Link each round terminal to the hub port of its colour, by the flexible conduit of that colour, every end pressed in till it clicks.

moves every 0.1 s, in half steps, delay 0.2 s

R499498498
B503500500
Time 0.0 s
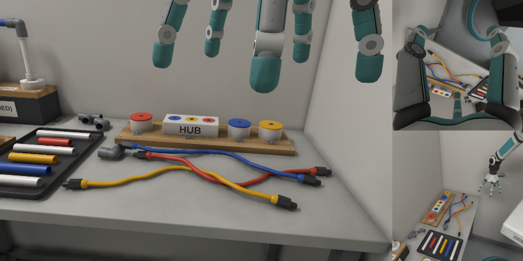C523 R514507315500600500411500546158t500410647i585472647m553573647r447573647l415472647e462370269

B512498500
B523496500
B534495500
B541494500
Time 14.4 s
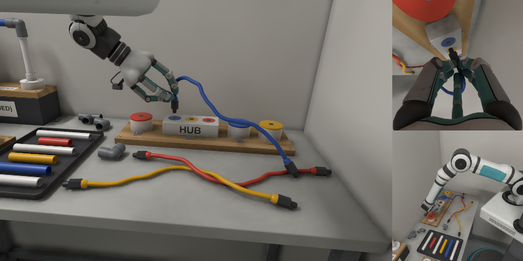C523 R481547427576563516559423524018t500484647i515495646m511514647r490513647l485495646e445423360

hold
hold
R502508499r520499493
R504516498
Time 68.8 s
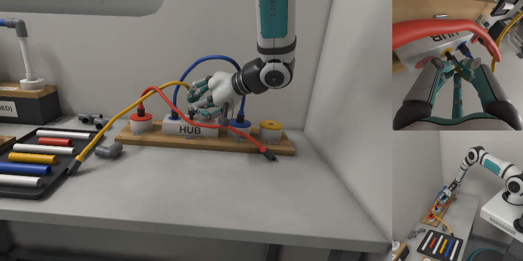C523 R500553426431551552469415542018t500484647i515495646m510514647r489514647l485495646e511436348

R495512494503500496500m479494490r524491487
Rm479493489r524490486
R497508495m479492489r524489486
Rm478491488r523488485
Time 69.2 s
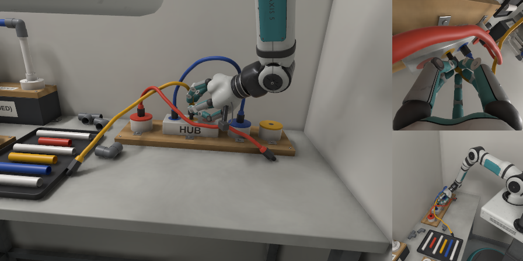C523 R500554425432549554467413538022t500484647i515495646m510517648r490517648l485495646e511436348

Rm478490488r523487485
R496506497r524486485
R498498496m478489488
R499490498r524485485
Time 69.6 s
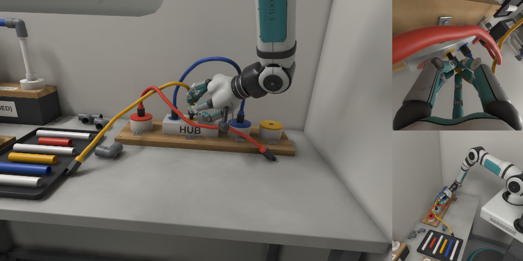C523 R500554425432549555467413537021t500484647i515495646m510517647r490517647l485495646e512436348

R499488498m478489487r524486484
R499488498m478491488
Rt500501499
R498494496
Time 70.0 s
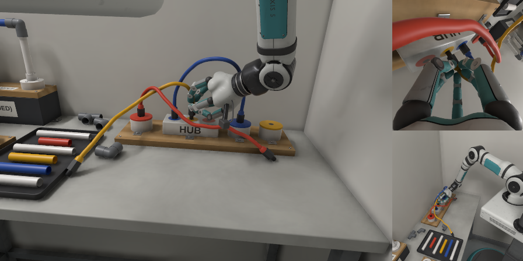C523 R500553425432550554467414538016t500483647i515495646m510512646r490512646l485495646e511435348

Rm477495489
Rr524492486
Rt500503499
Rm477496489r524493486
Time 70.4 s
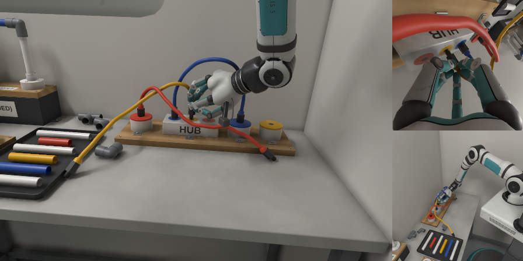C523 R500552425432550554467414538015t500482647i515495646m510511646r490511646l485495646e511433348

hold
R502498499t500503499m477497490
Rr524494486
R502500499
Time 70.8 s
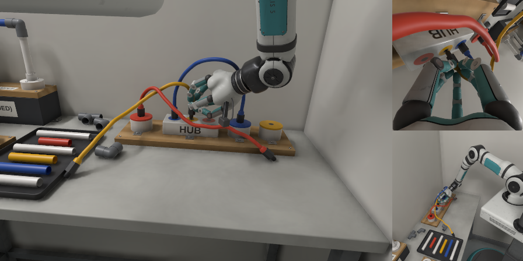C523 R500552425432550554467414538015t500483647i515495646m510511646r490511646l485495646e511433348

R501504497m476498490
R499508498t500502499r525494486
R499508498501500497500r525495486
R496508497499500494500t500501499m477498489
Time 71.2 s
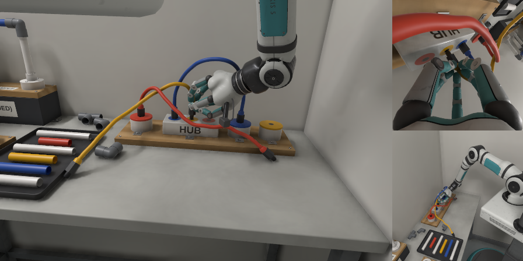C523 R500553425432550554467414538015t500484647i515495646m510511646r490511646l485495646e511434348

R495508498498500492500m477497489
R495508498498500492500t500499500
R495508498498500492500t500498501
Rr525491485
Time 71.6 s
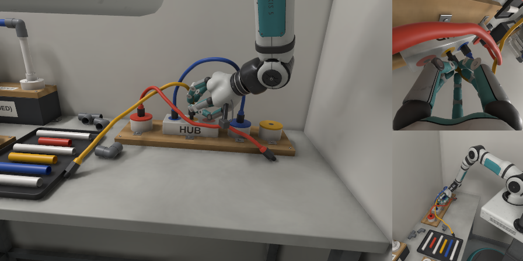C523 R500554425434552554464415538017t500486645i515495646m510514647r490515647l485495646e511434348

Rr525490484
Rm476493488r525489484
Rm476492488
Rr525488484
